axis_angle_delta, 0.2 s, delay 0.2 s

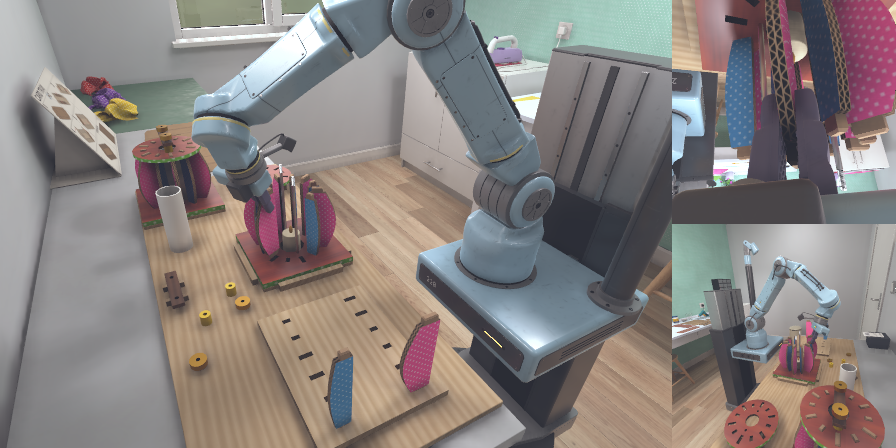R 494 -186 165, -34 -20 -92, 50 -86 0, 7. Base. Camera 677 475 540, -38 -76 -53, -89 45 0

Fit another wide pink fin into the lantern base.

position: 0.0 0.0 -1.3; rotation: 0.95 -0.32 0.02 0.5; gripper: 0.5
